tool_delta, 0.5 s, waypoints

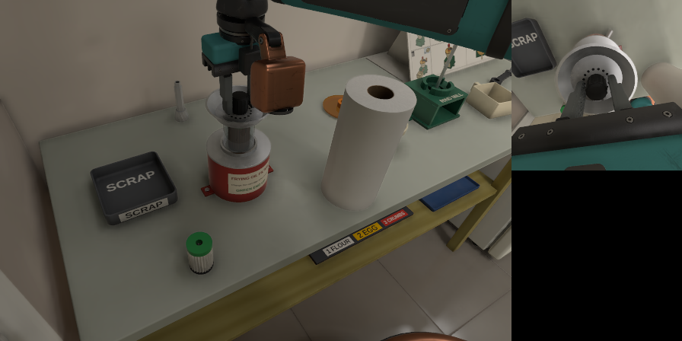R -12 346 522, 0 100 0, 88 0 48, 36. Camera 541, 3 70 71, 100 -5 0

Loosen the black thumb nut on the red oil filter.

R501500500500499638500
